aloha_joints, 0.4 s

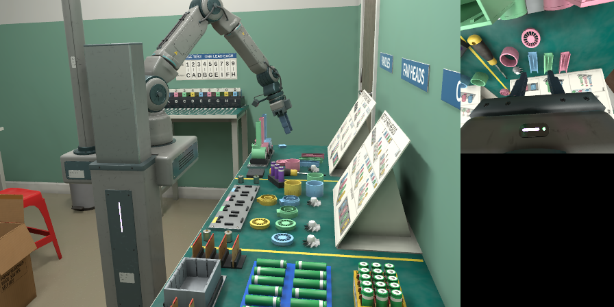R joints 32 41 -13 102 -18 27 -111, 443 -424 941, -3 -36 -93, 100 -7 0, 42. Torso joints 583. Base. Camera -1285 -549 1285, 95 20 -24, 20 -98 -4
[0.551, 0.710, -0.233, 1.776, -0.321, 0.470, -1.936, 0.38, 0.583, 0.000, 0.000, 0.000]

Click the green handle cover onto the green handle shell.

[0.601, 0.924, -0.166, 1.585, -0.284, 0.475, -1.931, 0.38, 0.584, 0.000, 0.000, 0.000]
